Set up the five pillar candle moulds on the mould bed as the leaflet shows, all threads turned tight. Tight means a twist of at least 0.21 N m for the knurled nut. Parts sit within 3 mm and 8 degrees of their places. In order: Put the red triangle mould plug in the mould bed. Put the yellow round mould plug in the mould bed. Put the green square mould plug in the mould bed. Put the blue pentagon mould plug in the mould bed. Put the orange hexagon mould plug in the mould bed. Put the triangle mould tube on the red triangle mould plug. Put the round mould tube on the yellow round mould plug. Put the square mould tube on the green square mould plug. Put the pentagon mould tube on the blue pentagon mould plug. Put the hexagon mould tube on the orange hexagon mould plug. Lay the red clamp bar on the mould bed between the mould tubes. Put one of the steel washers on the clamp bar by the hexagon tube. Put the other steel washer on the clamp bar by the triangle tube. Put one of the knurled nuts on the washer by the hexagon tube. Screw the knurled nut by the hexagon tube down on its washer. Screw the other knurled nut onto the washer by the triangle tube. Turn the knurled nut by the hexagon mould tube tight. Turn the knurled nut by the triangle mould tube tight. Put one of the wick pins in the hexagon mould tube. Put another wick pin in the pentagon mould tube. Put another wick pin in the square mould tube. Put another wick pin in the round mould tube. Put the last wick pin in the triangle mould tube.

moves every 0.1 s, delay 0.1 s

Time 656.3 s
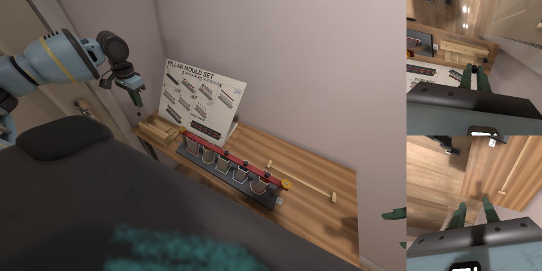C551 R604591257499600499505501600039e639540189 L435592365499600500416500555013e382543310 E528551

L530479485
L537482480e512492512
L542486478e515490514
L544489477e519490516
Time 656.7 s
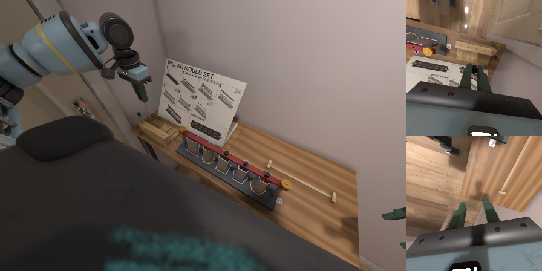C551 R604590257499600499505501600039e639540188 L449582357499600500416499555013e388539315 E528551

L545491476e522490517
L545494476e525490518
L545495476e527490518
L545495476
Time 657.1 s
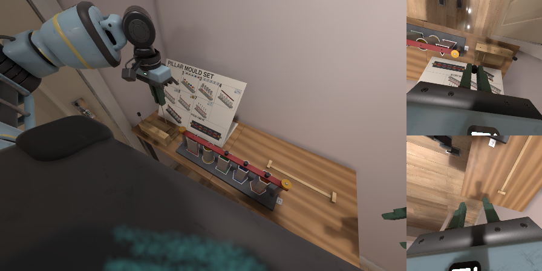C551 R604591257499600499505501600039e639540189 L469579347499600500416499555013e399534323 E528551

L545496476501500499500
L545500476
L545500476
L545502476e542491513
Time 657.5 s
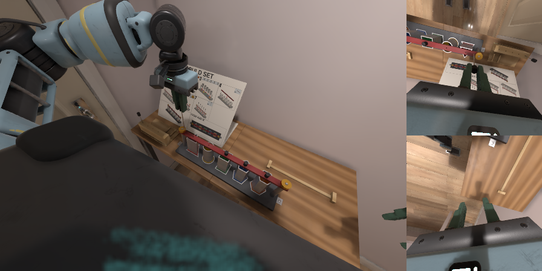C551 R604590257499600499505501600039e639540189 L489578336499600501416499555013e415531331 E528551

L542505478500500500500e540490510
L534507482e534497508
L524510487e524503506
L512510493e513503503
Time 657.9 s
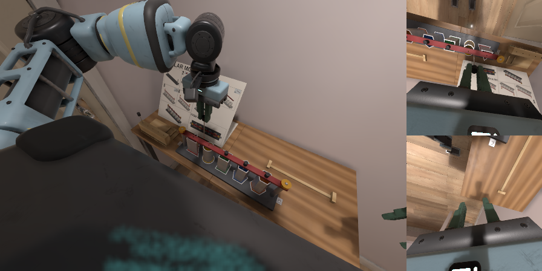C551 R604590257499600499505501600039e639540189 L506580327499600501416499555013e430529335 E528551

L504509498
L500506500
hold
hold
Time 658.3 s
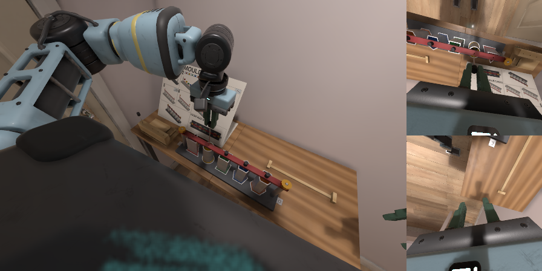C551 R604590257499600499505501600039e639540188 L508583326499600501416499555013e432530335 E528551

hold
L499503501
L499506501
L499506501
L500505501
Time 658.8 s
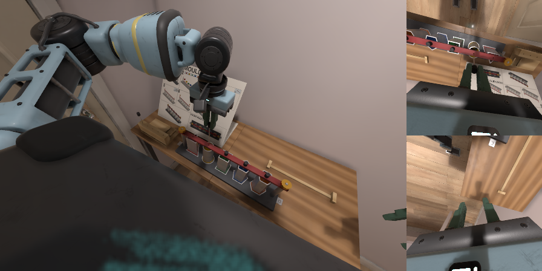C551 R604590257499600499505501600039e639540188 L507585326499600500416499555013e431531335 E528551

L500504500
L500503500
L500502500
hold
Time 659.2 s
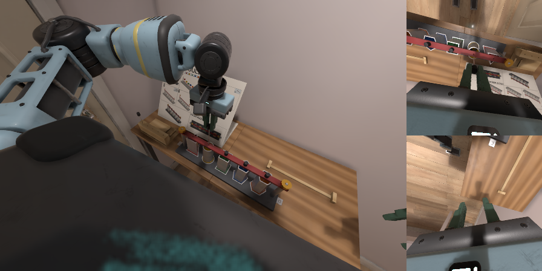C551 R604590257499600499505501600039e639540188 L507587326499600501416499555013e431532335 E528551

hold
hold
L500511500
L500523500
L500531500
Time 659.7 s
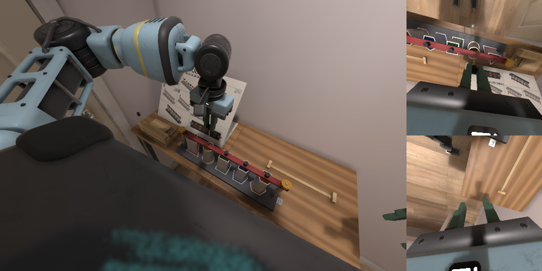C551 R604590257499600499505501600039e639540188 L507590326499600500416499555013e431534336 E528551

L500534500
L500531500e502512501
L500525500
L500518500
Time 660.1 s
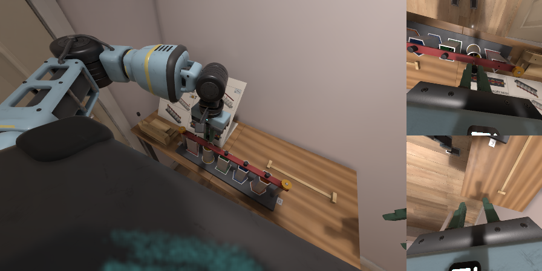C551 R604590257499600499505501600039e639540188 L508604327499600500416499555013e432540336 E528551

L500514500
L500511500
L500510500
L500506500
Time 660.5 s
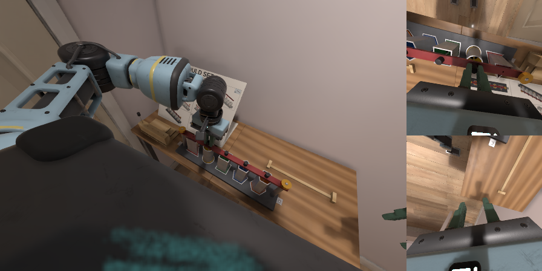C551 R604590257499600499505501600039e639540188 L508610326499600500416499555013e432543337 E528551

hold
hold
L500501500500500500510
L500501500500500500509
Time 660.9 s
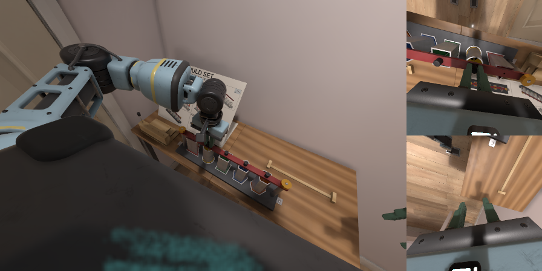C551 R604590257499600499505501600039e639540189 L508611327500600500416499555016e433543337 E528551

hold
hold
L499495500
L498486501
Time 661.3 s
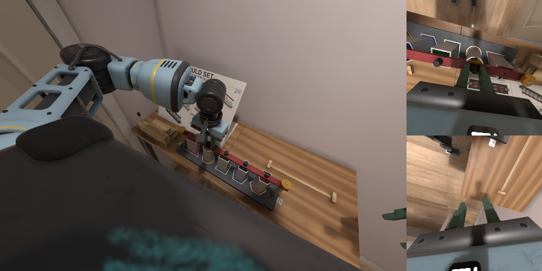C551 R604590257499600499505501600039e639540188 L507610326500600500416499555022e432543337 E528551

L492481504
L482483510
L471487516
L460491521e460495489
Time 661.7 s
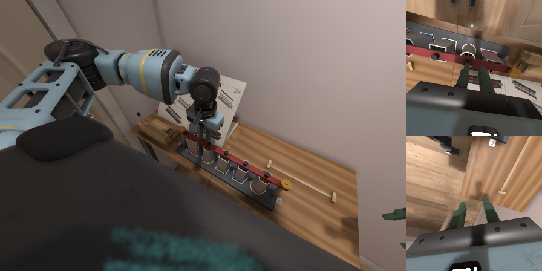C551 R604590257499600499505501600039e639540188 L500603331500600501416499555022e423540335 E528551

L455493525e455496485
L453495525e456501482
L453497525e460503481
L453500525e463504480
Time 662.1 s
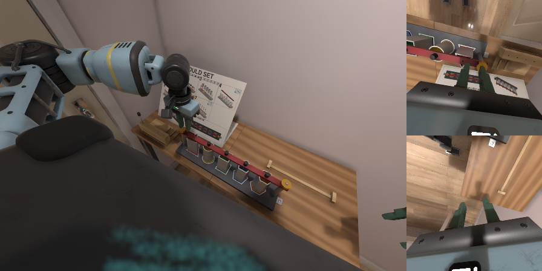C551 R604590257499600499505501600039e639540189 L479601342500600501416500555022e404540327 E528551

L453500526499500500500e466504479
L454499526
L453502525
L454503525
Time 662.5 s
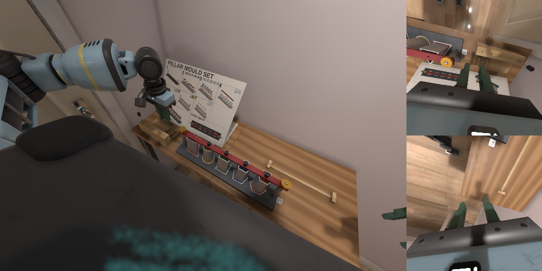C551 R604591257499600499505501600039e639540189 L458601353500600499416500555022e390542318 E528551

L454502525
L454503525
L455504525
L458505523
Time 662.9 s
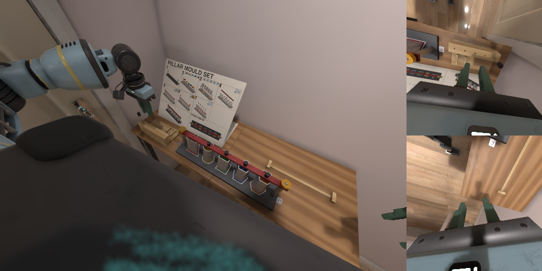C551 R604591257499600499505501600039e639540189 L438603364500600499416500555022e383544311 E528551

L467506518
L479507512
L489506506
L496503502
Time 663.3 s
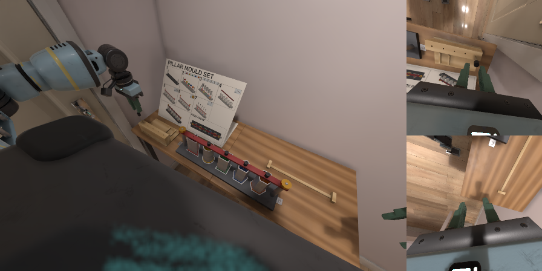C551 R604591257499600499505501600039e639540189 L427605370500600499416500555022e381545309 E528551

hold
hold
L500510500499500500500
L499519501
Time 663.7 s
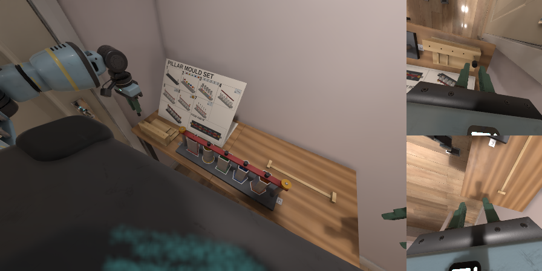C551 R604591257499600499505501600039e639540189 L427607370500600499416500555022e381546309 E528551

L499518500
L501511500
L501506500
L500502500
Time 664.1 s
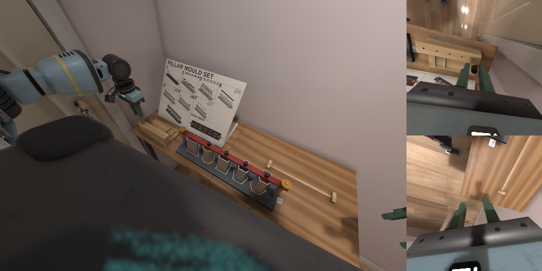C551 R604591257499600499505501600039e639540189 L427613370500600499416501555022e382547309 E528551

hold
hold
L500500500500500500485
hold
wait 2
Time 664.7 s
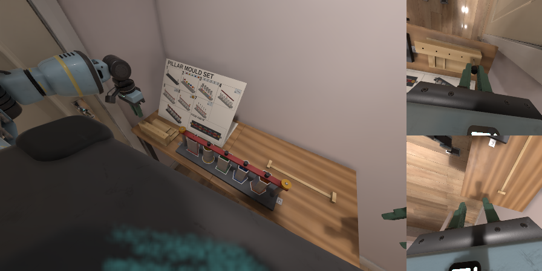C551 R604591257499600499505501600039e639540189 L427613370500600499416500555013e382547309 E528551

L500498500
L500486500
L500472500
L500462500
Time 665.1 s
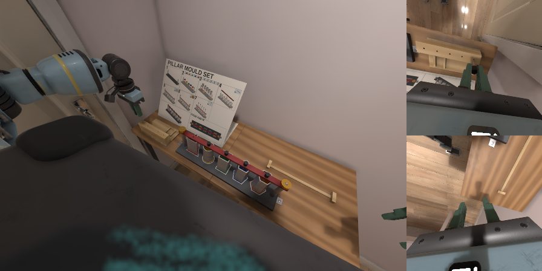C551 R604591257499600499505501600039e639540189 L427609370500600499416500555013e381546309 E528551

L501459500
L504467499e501490502
L509477496
L520482490
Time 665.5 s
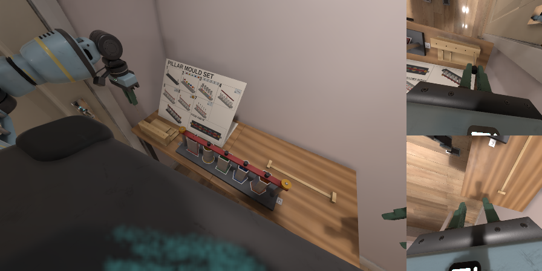C551 R604590257499600499505501600039e639540189 L428593369500600499416500555013e381542309 E528551

L531485484
L539486479
L544486477500500500500
L546486477
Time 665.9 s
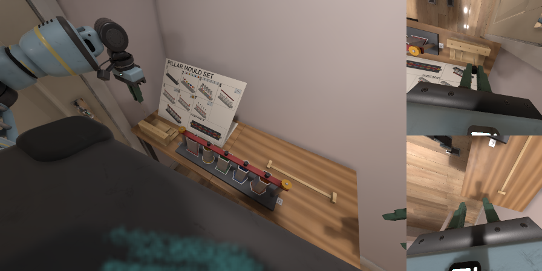C551 R604590257499600499505501600039e639540188 L442586362499600499416500555013e386540313 E528551

L547487476
L547489476
L546490476500500500500e524487517
L546491476
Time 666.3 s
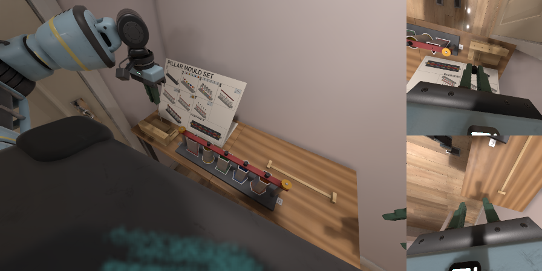C551 R604590257499600499505501600039e639540188 L463581351499600499416500555013e396535321 E528551

L547493476
L546498476500500499500
L543500478
L533506483e527494511
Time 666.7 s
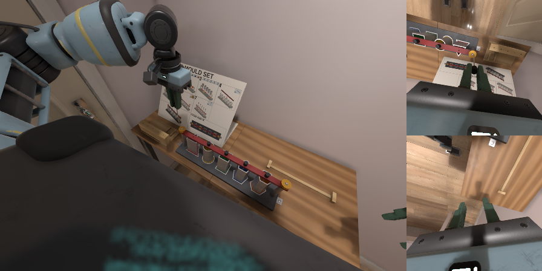C551 R604590257499600499505501600039e639540189 L484579341499600500416499555013e410532329 E528551

L522511489
L511512494
L503511498
L500507500
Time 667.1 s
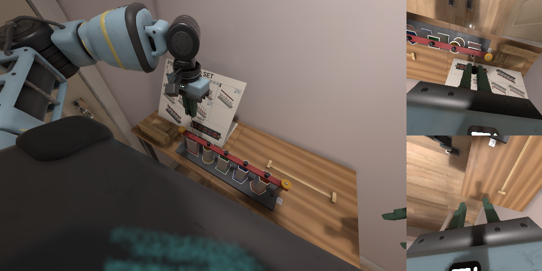C551 R604590257499600499505501600039e639540189 L492583337500600500416500555013e415532331 E528551

hold
hold
hold
L499503500
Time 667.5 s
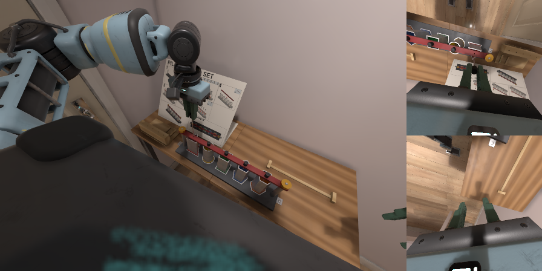C551 R604590257499600499505501600039e639540189 L492584337500600500416500555013e415532331 E528551

L499505501
L500506501
L500505501
L500504500
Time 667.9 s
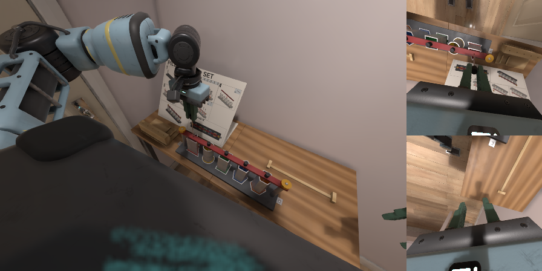C551 R604590257499600499505501600039e639540189 L492586337500600500416500555013e415533331 E528551

L500503500
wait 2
L500500500
hold
L500502500
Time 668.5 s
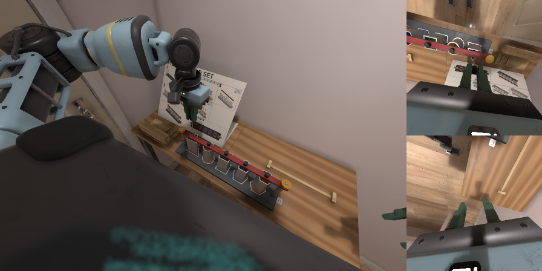C551 R604590257499600499505501600039e639540189 L492587337500600500416500555013e415534332 E528551

L500511500
L500522500
L500531500
L500534500
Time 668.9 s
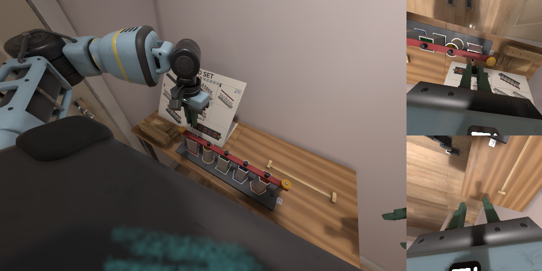C551 R604590257499600499505501600039e639540189 L492596337500600500416500555013e415538332 E528551

L500530500e501509501
L500524500
L500518500
L500514499
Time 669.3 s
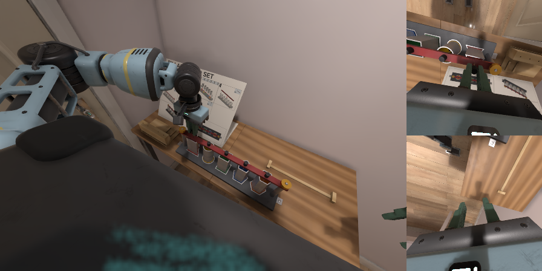C551 R604591257499600499505501600039e639540189 L492607337500600500416500555013e416542333 E528551

L500511500
L500510500
L500506500
L500502500
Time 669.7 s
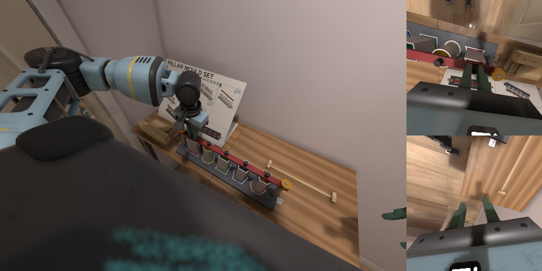C551 R604591257499600499505501600039e639540189 L492611337500600500416500555013e416544333 E528551

hold
hold
L500501500500500500514
hold
hold
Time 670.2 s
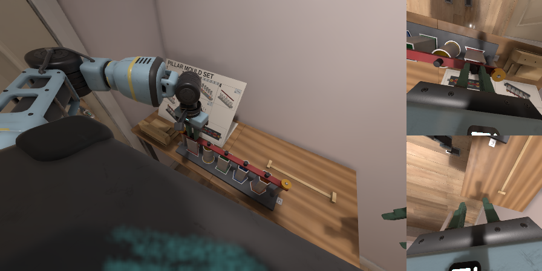C551 R604591257499600499505501600039e639540189 L492611337500600500416500555027e416544333 E528551

hold
L501494499
L502483498
L505470495
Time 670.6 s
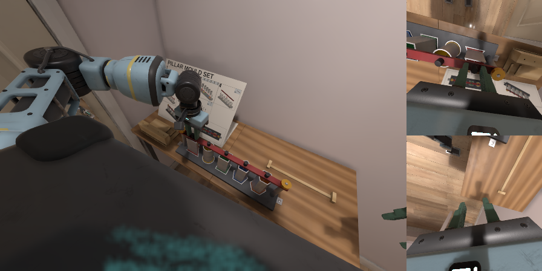C551 R604590257499600499505501600039e639540189 L492608336500600500416500555027e416543333 E528551

L508461490
L511457486e511477501
L513456484
L513459483
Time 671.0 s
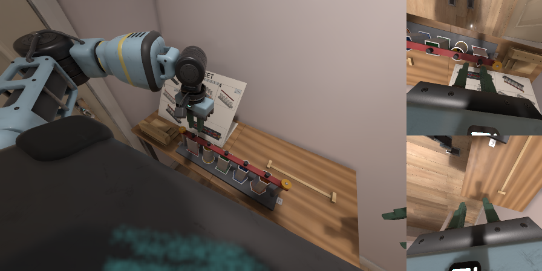C551 R604591257499600499505501600039e639540189 L497590331500600500416500555027e420534333 E528551

L512465484499500500500
L510473487
L508483491
L505491494
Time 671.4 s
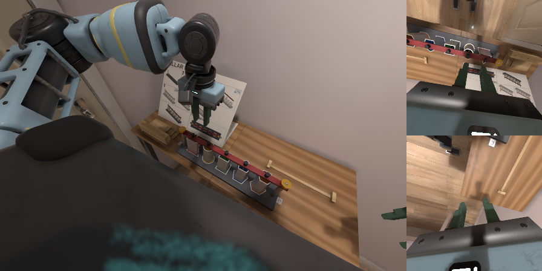C551 R604591257499600499505501600039e639540189 L502577325500600500416500555027e425528334 E528551

hold
L500500500
hold
hold
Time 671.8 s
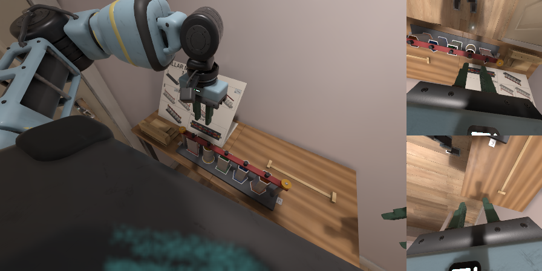C551 R604591257499600499505501600039e639540189 L502577325500600499416500555027e426527334 E528551

hold
hold
hold
hold
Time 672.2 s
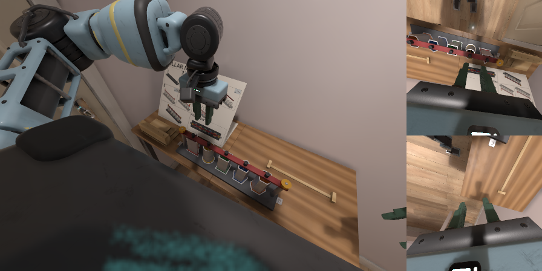C551 R604591257499600499505501600039e639540189 L502577325500600499416500555027e426528334 E528551

hold
hold
hold
hold
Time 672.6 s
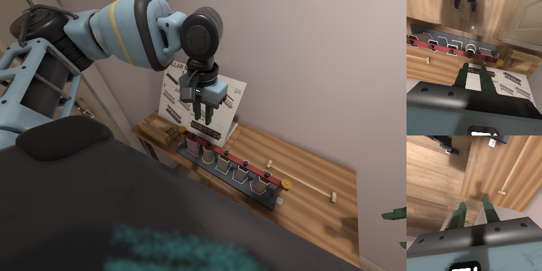C551 R604591257499600499505501600039e639540189 L502577325500600499416500555027e426528334 E528551

done
